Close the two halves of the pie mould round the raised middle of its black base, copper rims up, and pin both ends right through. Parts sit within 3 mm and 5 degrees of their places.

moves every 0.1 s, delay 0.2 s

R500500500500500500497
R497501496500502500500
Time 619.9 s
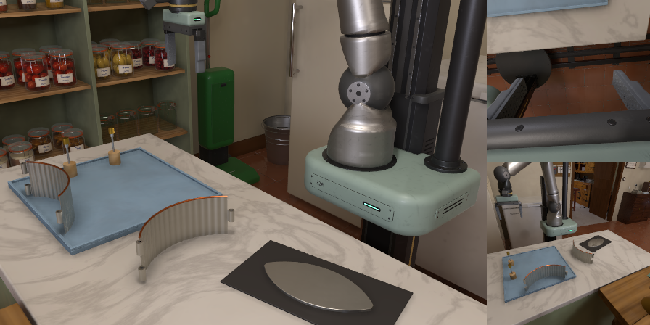C523 R466566543500600500435500576110e547476517

R493503490500506500494
R487506481500511500500
R482509473500516500491
R476512464500521500500
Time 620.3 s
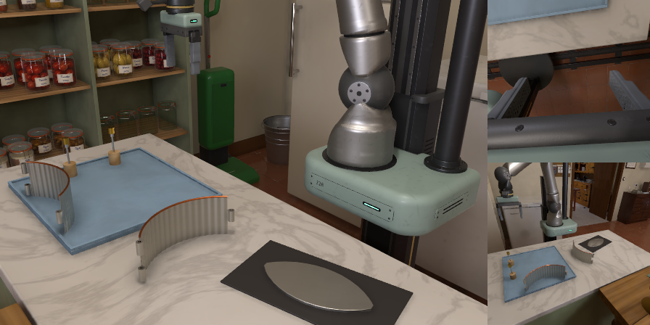C523 R463568538500600500442500582101e544476517

R470515455500526500491
R466517450500529500500
R464518447500531500490
R464517446500532501500
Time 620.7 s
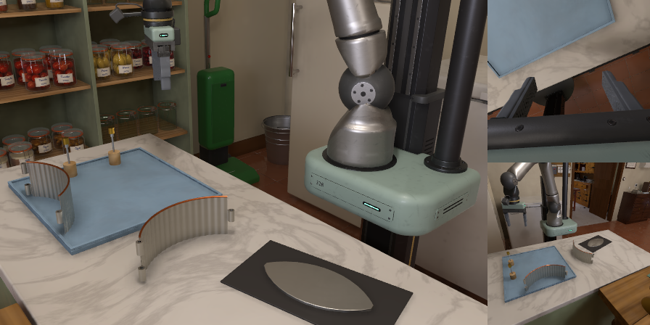C523 R450574519500600500477500597083e533479516

R464518446500532501490
R464518446500532501500
R463518446500532500491
R464517447499531500500
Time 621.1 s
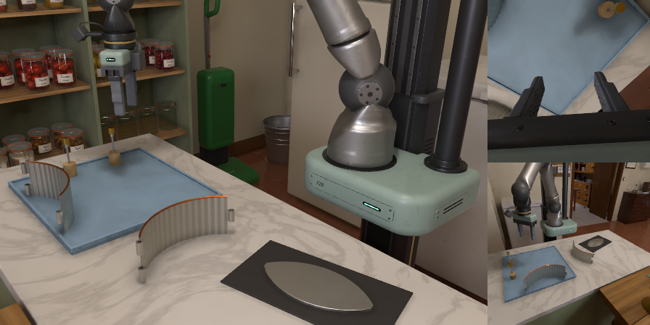C523 R435582495500600501525499597063e517487507

R465517450499530501495e467528475
R470514456500527501500e472527477
R475512463500522501497
R482509473500516501500
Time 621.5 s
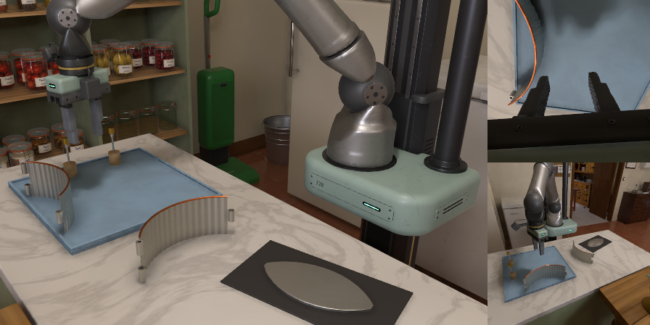C523 R420589473501600500565499576049e502500496

R487506482500511501500
R493503490499507501500
R497501497
R499500500500500500500
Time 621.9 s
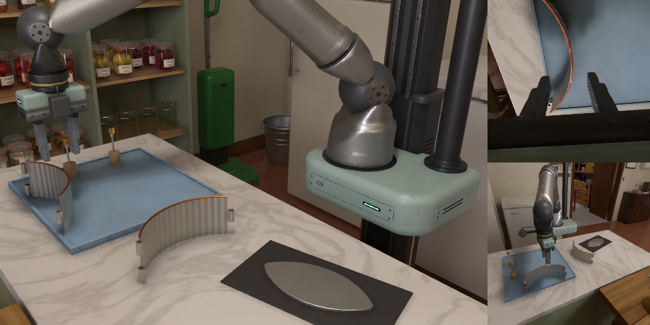C523 R414592464500600500578500563046e497506490

hold
R500500500500500500496
R501505503
R501514507500500500493
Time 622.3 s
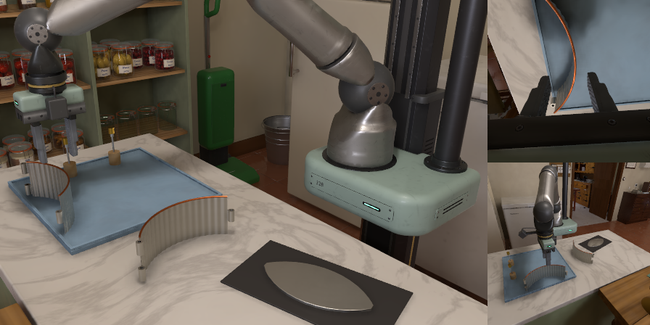C523 R414592464500600500578500563042e497506490

R500522509
R500528508500500500496
R501528505
R501523502
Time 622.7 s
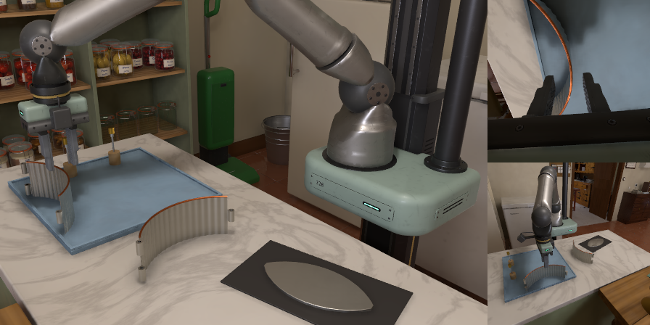C523 R414601467500600500578500563031e495508490

R500515500
hold
hold
hold
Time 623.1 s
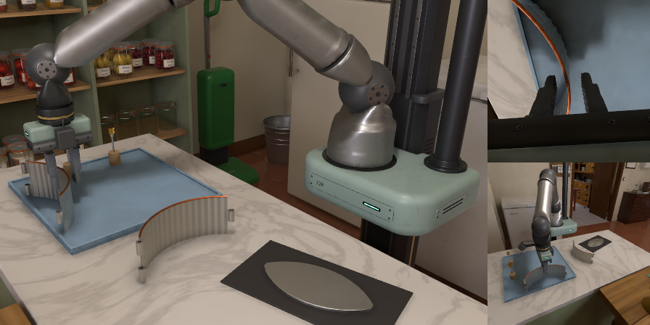C523 R414608467500600500578500563031e493511490

R500500500
R500500500500500500469
hold
hold
hold
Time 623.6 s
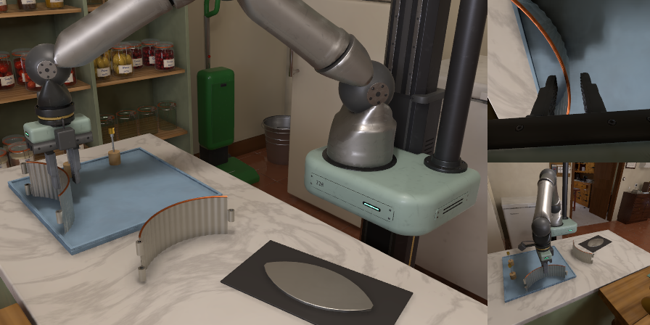C523 R414608467500600500578500563003e493511490

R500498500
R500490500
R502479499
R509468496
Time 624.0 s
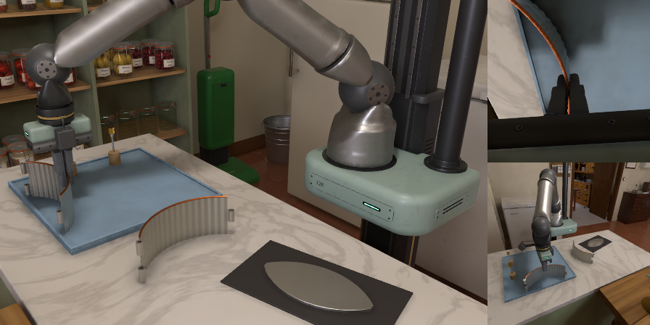C523 R414606467500600500578500563003e493510490

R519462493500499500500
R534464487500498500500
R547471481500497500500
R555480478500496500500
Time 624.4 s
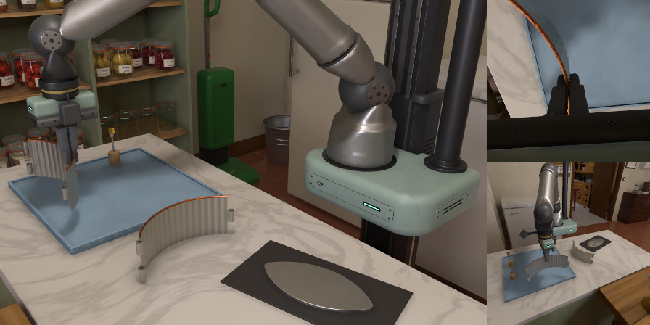C523 R423591464500600500577500564003e503499490

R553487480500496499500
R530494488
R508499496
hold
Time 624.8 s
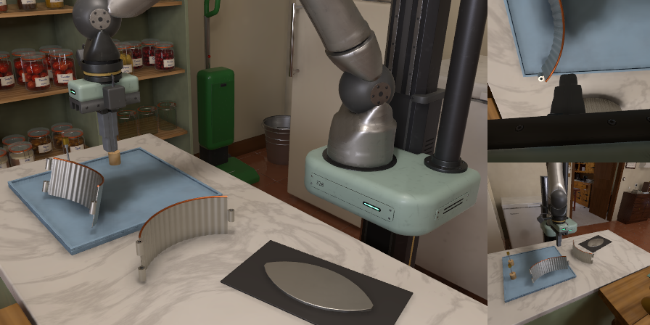C523 R443585456499600500574501568000e518488490

hold
R494503503500500500510
R487506506500500500524
R480509510
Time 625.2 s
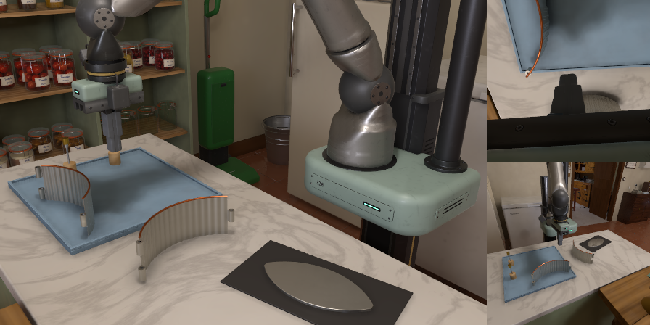C523 R442585457500600500574500567010e517489490

R474511513500499500515
R471512514
R473512512500500500507
R479509510
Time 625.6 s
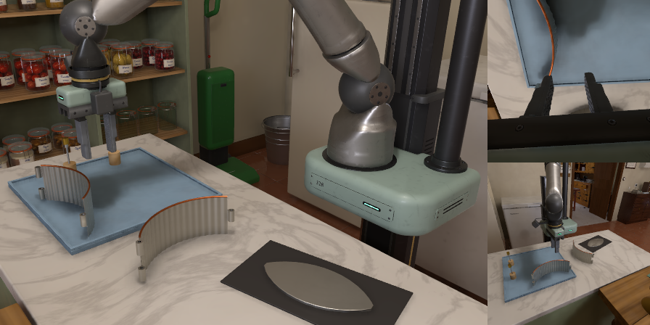C523 R431590462500600500573500568039e509495490

R486506507
R493503504
hold
hold
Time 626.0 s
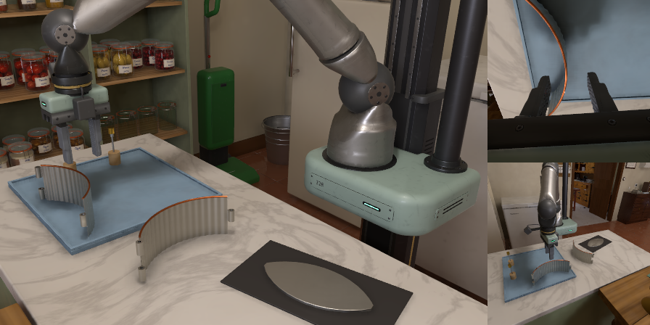C523 R425593465501600500573500568046e504499490

hold
R500509500500500500496
R500518499500500500489
R499524499
R499526499500500501496
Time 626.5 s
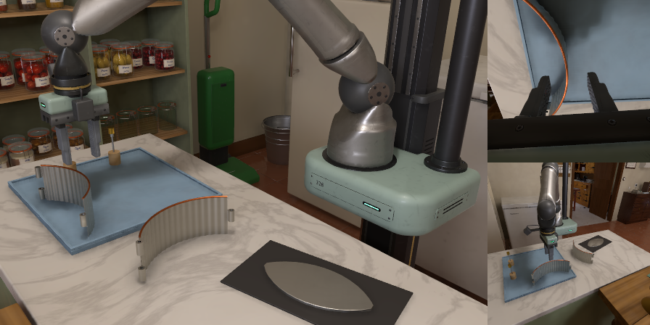C523 R425596465500600500574500568035e503500490

R499524500
R499519500
R500511500
hold
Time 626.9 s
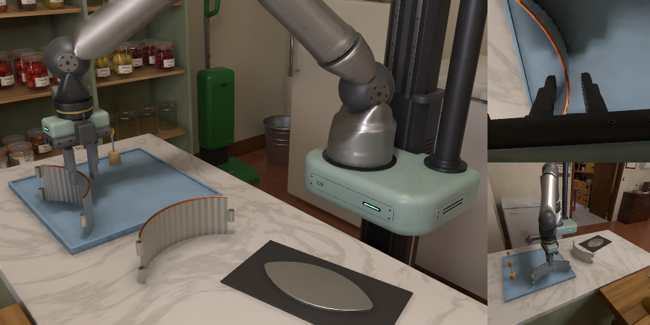C523 R424606465500600500574500568031e499504489

hold
hold
R500500500500501499469
hold
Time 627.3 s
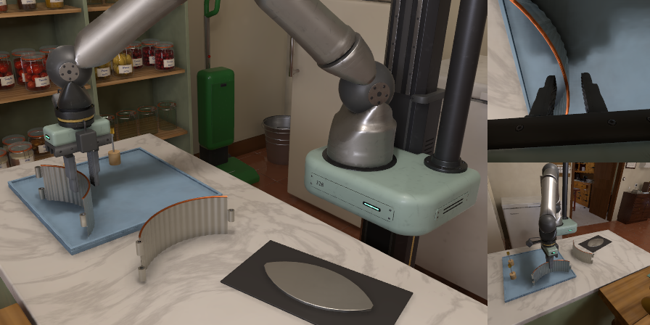C523 R424608465500600500574500568031e499504488

R499500500500500500500
hold
R500498500
R500490500
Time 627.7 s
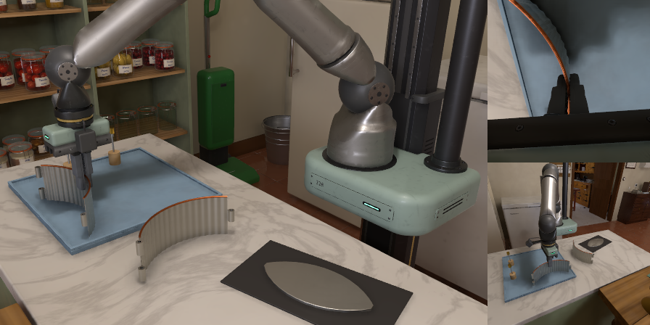C523 R424608465500600500574500567003e499504488

R501479499
R509468496
R519462492500499500500
R535464486500498500500
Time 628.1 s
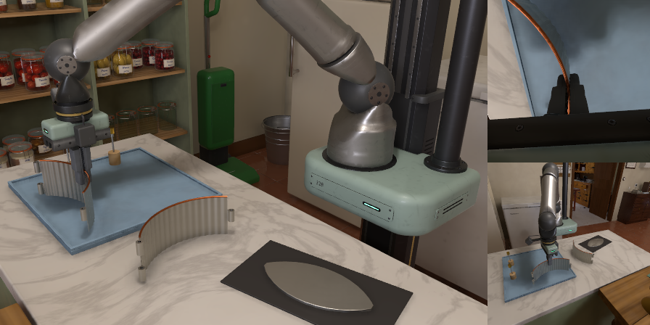C523 R425602464500600500574500567003e503500489

R549471481500497500500
R557478478500496500500
R559485477500497500500e541476505
R560490476500497499500e538480505
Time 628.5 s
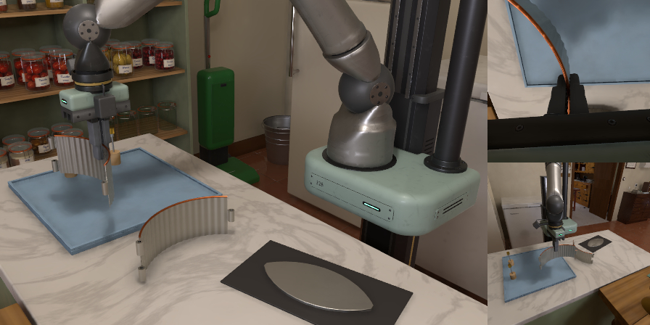C523 R445587456499600500571501571003e520488489

R561493475500496499500
R562495475500496499500
R562496476500497500500
R561497476500497500500
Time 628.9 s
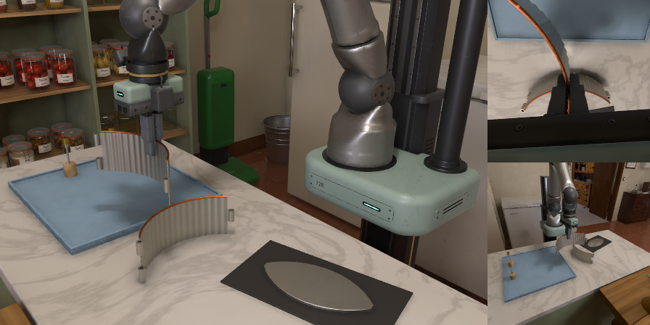C523 R469584448500600500567500574003e537480491

R561498475500496499500
R560499475500496499500
R561500476500497500500
R561504476500497500500
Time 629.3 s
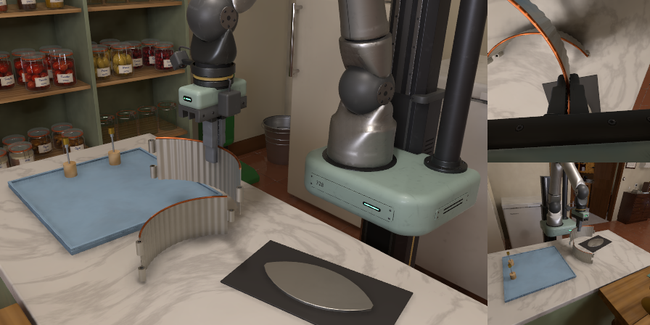C523 R496582437500600500563500577003e550476494

R560509476500496500500
R557518477500497499500
R553526479499497499500
R540534483
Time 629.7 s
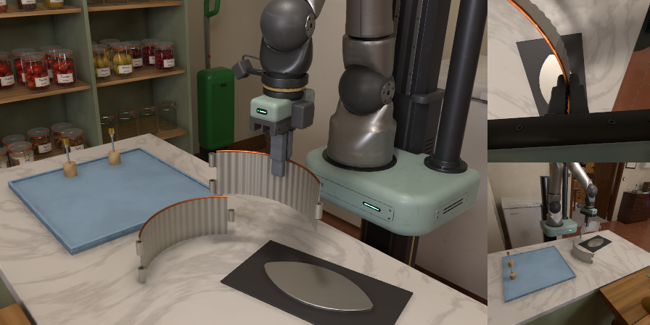C523 R523586427499600501559500580003e556475493

R528538489500498500500
R514533494
R505523498
R501512500
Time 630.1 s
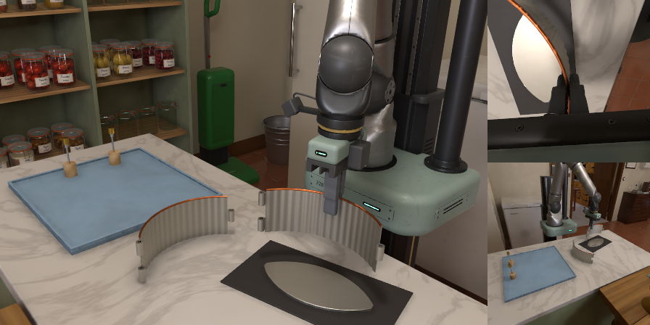C523 R539601421499600501557500582003e552478482

hold
hold
hold
hold
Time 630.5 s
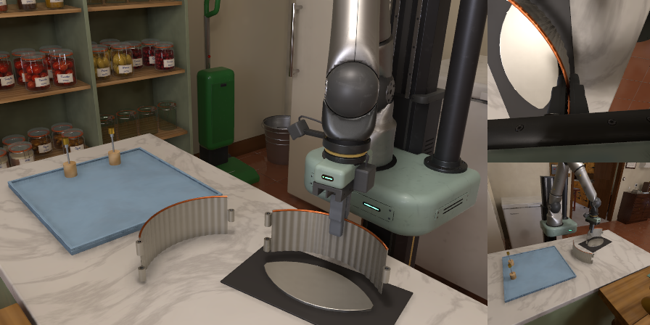C523 R540605421500600500557500582003e551479480

hold
R497503497499501500500
R495507494499501499500
R495508493500501499500
R497506495
R499504497
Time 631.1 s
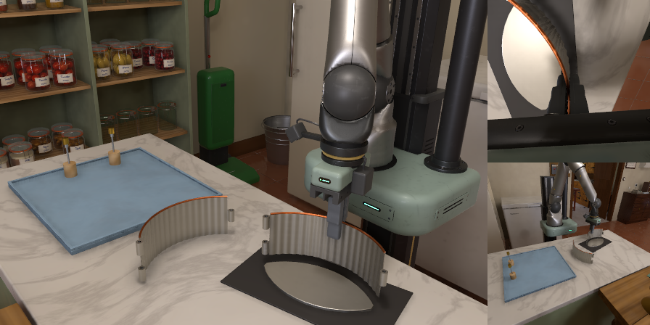C523 R538607419501600500558500582003e548480477

R498503498
hold
R499500499
R500500499
